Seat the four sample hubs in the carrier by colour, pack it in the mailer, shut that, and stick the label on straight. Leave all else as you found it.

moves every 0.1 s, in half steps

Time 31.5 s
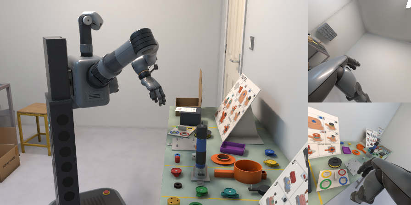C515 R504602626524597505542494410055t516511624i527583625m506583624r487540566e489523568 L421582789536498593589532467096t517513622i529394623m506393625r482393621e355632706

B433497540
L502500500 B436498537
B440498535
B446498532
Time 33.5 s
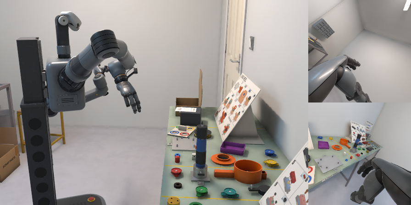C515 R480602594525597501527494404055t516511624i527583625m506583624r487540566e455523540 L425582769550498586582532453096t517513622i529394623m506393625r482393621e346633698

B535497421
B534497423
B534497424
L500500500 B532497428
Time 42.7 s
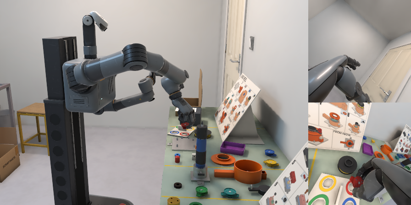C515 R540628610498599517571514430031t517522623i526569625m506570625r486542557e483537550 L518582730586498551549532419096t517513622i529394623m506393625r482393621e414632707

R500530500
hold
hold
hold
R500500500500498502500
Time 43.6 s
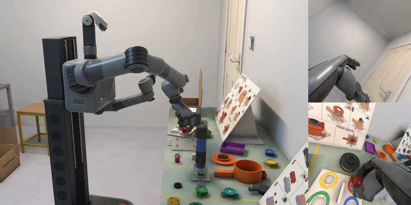C515 R540632611495599515573514433031t517522623i526569625m506570625r486542557e485540552 L518582730586498550548532419096t517513622i529394623m506393625r482393621e414632707

R500510502t501516496
R498510502496496502500
R498508504496496502500
R500508502
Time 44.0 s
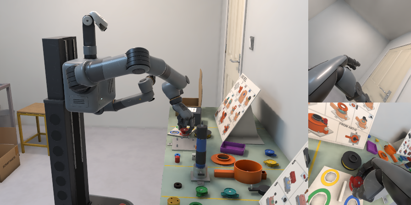C515 R540634611493599512574514434032t516522623i526569625m506570625r486542557e486541553 L518582730586498550548532419096t517513622i529394623m506393625r482393621e414632707

R500508498
R500508496
R500506496
R502504496
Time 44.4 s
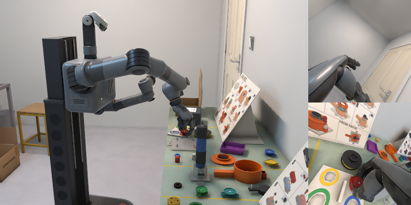C515 R540636611493599512574514434032t516522623i526569625m506570625r486542557e486542553 L518582730586498550548532419096t517513622i529394623m506393625r482393621e414632707

R501504494
R500504498494498499500
R498504504484498498500e508490537
R499504508477500496500
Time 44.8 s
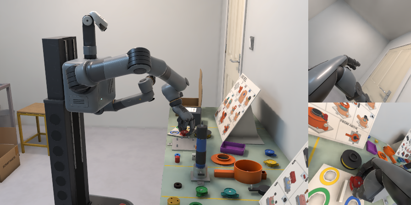C515 R540637610494600505575508434032t516522623i526569625m506570625r486542557e487541556 L518582729586498551548532419096t517513622i529394623m506393625r482393621e414632707

R499504508477502496500
R499504506483500496500
R498504502
R500504502498500500500
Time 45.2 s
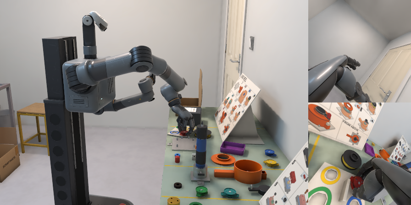C515 R540637611496600495574500433032t516522623i526569625m506570625r486542557e489541564 L518582730586498551549532419096t517513622i529394623m506393625r482393621e414632707

R500502502
R498502502
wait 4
R500500500
R500500502
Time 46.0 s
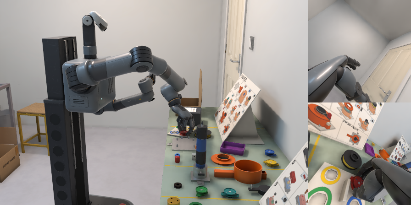C515 R540637611496600495574500433032t516522623i526569625m506570625r486542557e489541564 L518582730586498550548532419096t517513622i529394623m506393625r482393621e414632707

R500500504
R500500504
R502500504
R500500502
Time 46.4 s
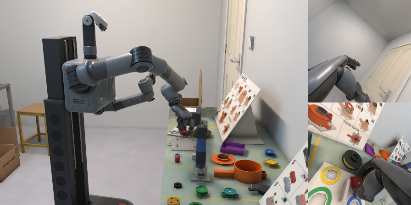C515 R540637612496600495574500433032t516522623i526569625m506570625r486542557e489541565 L518582730586498551548532419096t517513622i529394623m506393625r482393621e414632707

R500502500t501512498i500494499m500494498
Rt500504500i500498500m500498500
Rt500499500i500501500m500501500
Rt500499500i500501500m500501500
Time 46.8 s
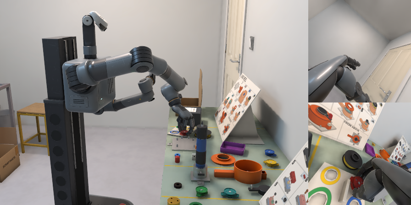C515 R540637612496600495574500433034t516521624i526570625m506571625r486542557e489541565 L518582730586498550549532419096t517513622i529394623m506393625r482393621e414632707

Rt500498500i500502500m500502500
Rt500498500i500502500m500502500
Rt500494500i501507500m500506500r500499502
Rt501492500i501507500m500507500r500499505
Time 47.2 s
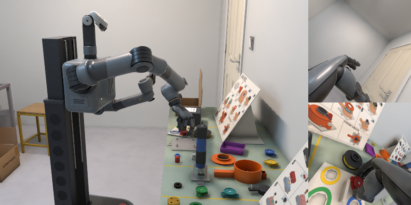C515 R540637612495600495574500433037t516519623i526572625m506573625r486542557e489541565 L518582730586498551548532419096t517513622i529394623m506393625r482393621e414632707

Rt501492500r500499505
Rt501494500r500499506
Rr500499505
Rm500499500r500499504
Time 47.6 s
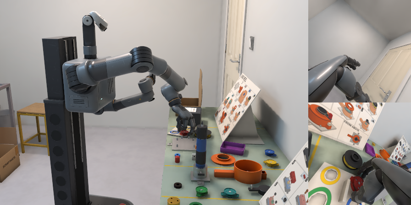C515 R540637612495600495574500433051t517511623i526579625m506580625r487540564e489541565 L518582730586498550548532419096t517513622i529394623m506393625r482393621e414632707

hold
Rr500500501
Rt501500501
R498496500t501497501i500504500m500504500
R498476498t501496500
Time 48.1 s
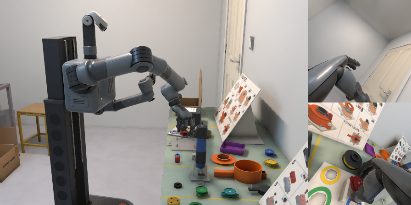C515 R540637612495600495574500433055t518509624i527581625m506581625r487540566e489541565 L518582730586498551548532419096t517513622i529394623m506393625r482393621e414632707

R501454492502500500500t500499500
R505440469508500503500t499501500
R506436441515500506500t499502500
R507438415521500510500
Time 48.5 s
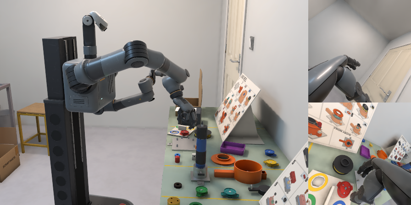C515 R541624604493600503574507433057t517510624i527582625m506583625r487540566e484535555 L518582730586498550548532419096t517513622i529394623m506393625r482393621e414632707

R510442402527502511500
R509444396527502511500
R507446397527500511500
R505448397528500513500
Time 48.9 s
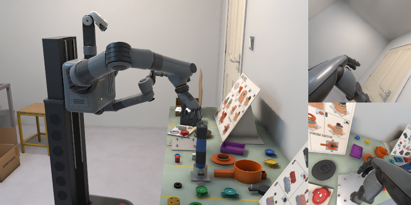C515 R542612583485596523573527437056t517510624i527582625m506583625r487540566e470533531 L518582730586498550548532419096t517513622i529394623m506393625r482393621e414632707

R499452394528502513500
R488460391525502511500
R476470390521502508500
R464482393511504505500e427504456
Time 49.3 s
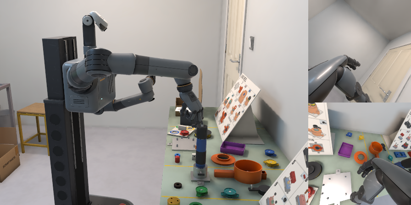C515 R539604560479590539569542441056t517510624i527582625m506583625r487540566e454537516 L518582730586498550548532419096t517513622i529394623m506393625r482393621e414632707

R455492398502506504500
R445500403498506502500
R439508404498506502500
R437510404498506500500
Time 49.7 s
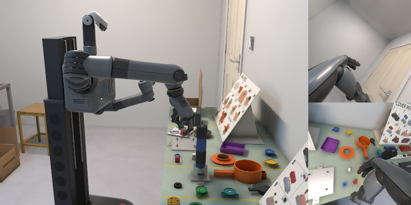C515 R527604539480589540566543438056t517510624i527582625m506583625r487540566e437538509 L518582730586498550548532419096t517513622i529394623m506393625r482393621e414632707

R439512404498506502500
R447516403496506502500
R461520400496504500500
R485524397489498495500
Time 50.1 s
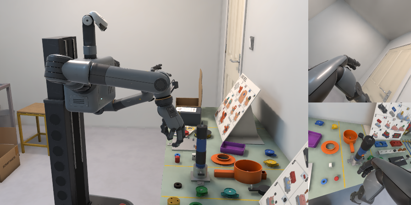C515 R517608517481590538564541435056t517510624i527582625m506583625r487540566e423541506 L518582730586498550548532419096t517513622i529394623m506393625r482393621e414632707

R507530397483490490500
R532532404478482486500
R551534412476478482500e528504501
R564536421474478481500
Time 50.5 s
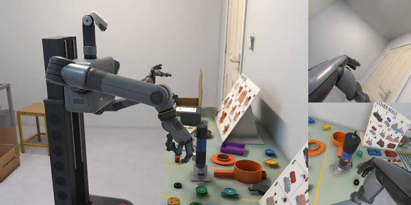C515 R525615496487597521576523439056t517510624i527582625m506583625r487540566e424543506 L518582730586498550548532419096t517513622i529394623m506393625r482393621e414632707

R571534426474478481500
R573536428474478483500
R571538430476480482500
R553540450482486486500
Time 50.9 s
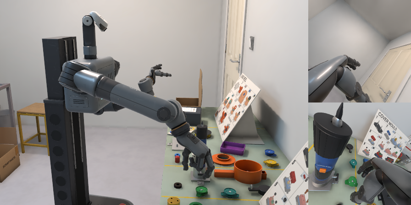C515 R539623480497600503586504449056t517510624i527583625m506583625r487540566e435547506 L518582730586498550548532419096t517513622i529394623m506393625r482393621e414633707

R531540473489492491500
R515524490495496494500
hold
hold
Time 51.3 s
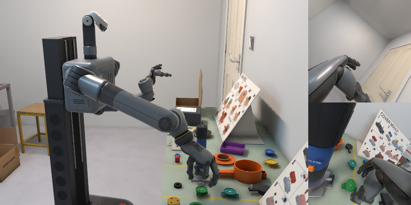C515 R542627478500600500587500451056t517510624i527583625m506583625r487540566e439551506 L518582730586498550548532419096t517513622i529394623m506393625r482393621e414633707

hold
R505516506
R509532509
R507542507
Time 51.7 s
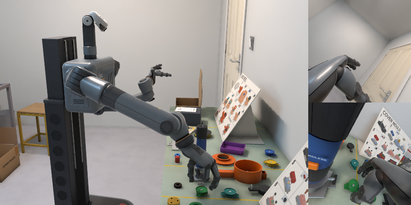C515 R543632479500600500587500451056t517510624i527583625m506583625r487540566e440552506 L518582730586498550548532419096t517513622i529394623m506393625r482393621e414633707

R504540504
R502530502
R500520500
hold
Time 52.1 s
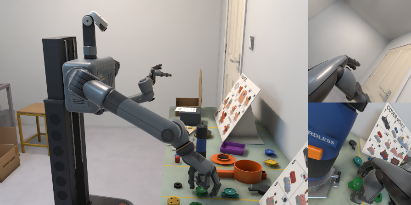C515 R544638479500600500587500451056t517510624i527583625m506583625r487540566e442555507 L518582730586498550548532419096t517513622i529394623m506393625r482393621e414633707

hold
R500500502
Rt500504500i500495500m500494500
hold
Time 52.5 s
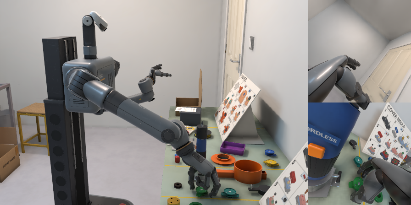C515 R544638480500600500587500451052t517512624i527580625m506580625r487540566e443555507 L518582730586498551548532419096t517513622i529394623m506393625r482393621e414633707

Rt500504500i500495500m500494500
Rt500504500i499495500m500494500
Rt500504500i500495500m500494500
Rt500504500i499494500m500494500
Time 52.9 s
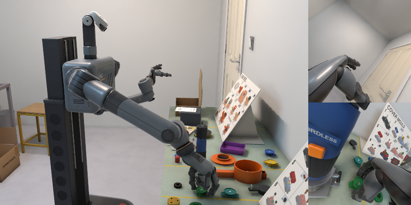C515 R544638480500600500587500451040t517516624i526574625m506572625r487540566e443555507 L518582730586498551548532419096t517513622i529394623m506393625r482393621e414633707

Rt500505500i499494500m500494500
Rt500505500i499494500m500494500
Rt500500499i499494500m500499500
Ri499494500m500500499
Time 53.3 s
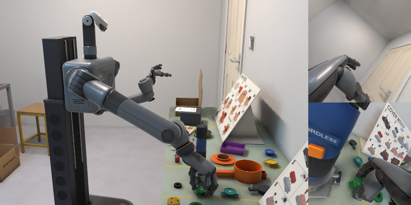C515 R544638480500600500587500451035t517517624i525567625m506569626r487540566e443555507 L518582730586498550548532419096t517513622i529394623m506393625r482393621e414633707

Rt500508499i500497499m500495498
Rt501515498i500496498m500492497r500500497
Rt501515498m500493498
Rr500500497
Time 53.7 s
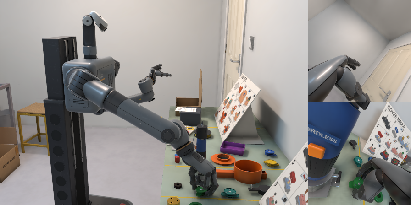C515 R544638480500600500587500451032t517519623i525567624m506568625r487540564e443555507 L518582730586498551548532419096t517513622i529394623m506393625r482393621e414633707

Rr500500497
Rr500500497
Rr500500497
hold
Rr500501497
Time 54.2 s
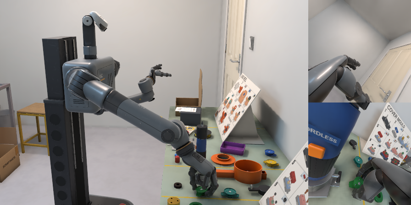C515 R544638480500600500587500451032t517519623i525567624m506568625r487540560e443555507 L518582730586498551548532419096t517513622i529394623m506393625r482393621e414633707

R500486500
R500464500
R491446507500502498500m500493498r500501499
R474438521499508494500
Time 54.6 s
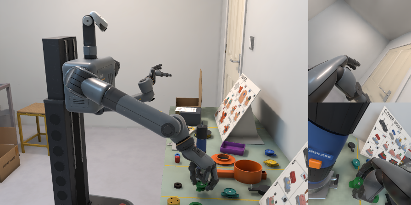C515 R543631480501600500587500450032t517519623i525567624m506568625r487541558e440552506 L518582730586498551549532419096t517513622i529394623m506393625r482393621e414633707

R452446539497514490500
R432460558497520486500t501513498i500495499m500492498r500501499
R421472573498524482500t501515498i500494499
R422476581498526482500t501516497i500493499m500491497
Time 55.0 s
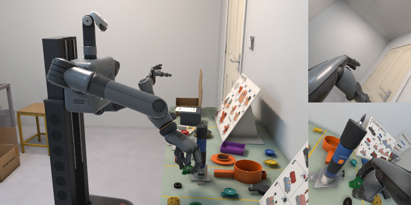C515 R530622491511599497579490439032t517520624i525567625m506568625r486543557e423544505 L518582730586498551549532419096t517513622i529394623m506393625r482393621e414633707

R435476587498524482500t501517496m500490496
R452478596501518486500
R473482605505510491500t501517497
R493488607508504497500
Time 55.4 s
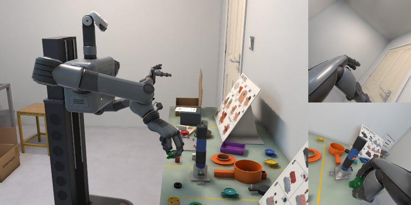C515 R520617511522598496568482429031t517520623i525567625m506568625r486543556e413543506 L518582730586498551549532419096t517513622i529394623m506393625r482393621e414633707

R508490610508500499500e544486501
R518492611508498499500e563482503
R522492610508498499500e573484506
R522492610510498499500e578486512
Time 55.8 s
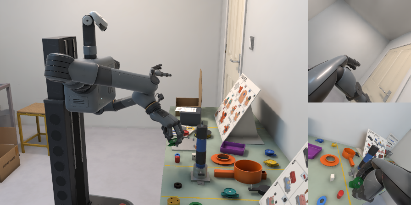C515 R523615535523597502568485429031t517520624i525567625m506568625r486543556e425540507 L518582730586498551549532419096t517513622i529394623m506393625r482393621e414632707

R522492608510498499500
R522492608510498499500
R522492608508498499500
R522492608508498497500
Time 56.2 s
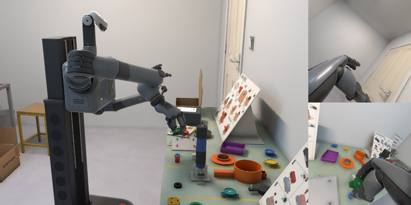C515 R528614558524597508569489428031t517520624i525567625m506568625r486543556e443537511 L518582730586498551549532419096t517513622i529394623m506393625r482393621e414632707

R522490608510498497500
R522490608510498497500e582490550
R522494608510498497500
R519496607508498497500
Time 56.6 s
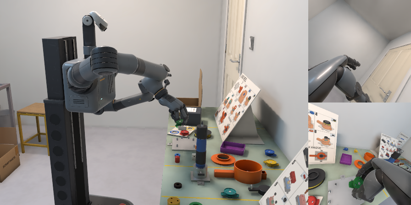C515 R532612582526596515570492429031t517520624i525567625m506568625r486543556e461536521 L518582730586498551549532419096t517513622i529394623m506393625r482393621e414632707

R518502609508498501500
R518506609507496505500
R516516609503496512500
R512522609500494518500
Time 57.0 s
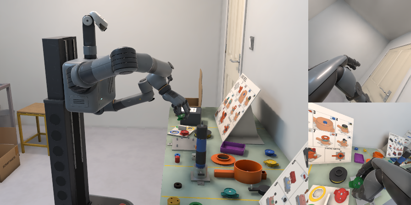C515 R536614605521596519571498430031t517520624i525567625m506568625r486543556e477538536 L518582730586498551549532419096t517513622i529394623m506393625r482393621e414632707

R509528608499494524500
R509534606499494524500
R506540596498494522500
R505546582498494520500
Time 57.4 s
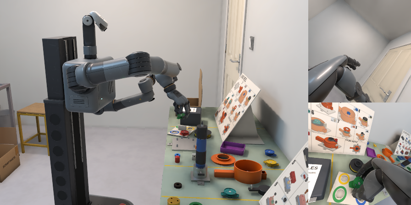C515 R537621628503598518573510433031t517520624i525567625m506568625r486543556e488545556 L518582730586498551549532419096t517513622i529394623m506393625r482393621e414632707

R502550556499496514500
R501554526
R500542504
R500518498
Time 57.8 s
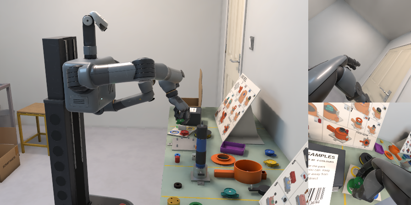C515 R537631635496598517574514434031t517520624i525567625m506568625r486543556e491552564 L518582730586498551549532419096t517513622i529394623m506393625r482393621e414632707

hold
R500500500
hold
R500502500500498500500
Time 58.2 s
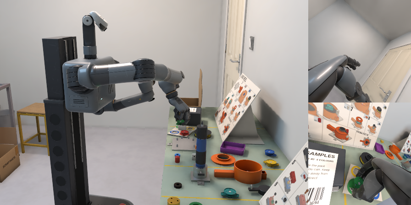C515 R537632635497598517574514434031t517520624i525567625m506568625r486543556e491552564 L518582730586498550548532419096t517513622i529394623m506393625r482393621e414632707

R500504502
R500506504500496500500
R499506506500494498500
R499506506
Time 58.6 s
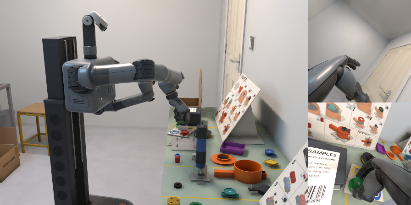C515 R537633636497598517576514436031t517520624i525567625m506568625r486543556e491553565 L518582730586498550548532419096t517513622i529394623m506393625r482393621e414632707

R501506506500496500500
R500508502500496500500
R502508498
R502506496
